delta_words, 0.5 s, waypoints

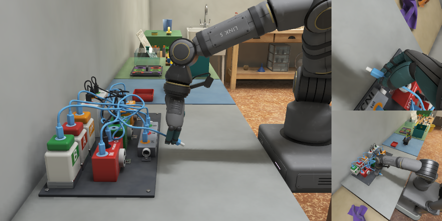R 16 331 735, -14 89 44, -13 42 -90, 8, tips 12 27 104, 17 49 106, 4 46 105. Base. Camera 415, 0 33 94, 100 0 0

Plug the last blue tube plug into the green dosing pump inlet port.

R right 5 up 37 away 4 tipnear 16 cw 6 tipleft 7 close 8t502515495i500489496m500495498
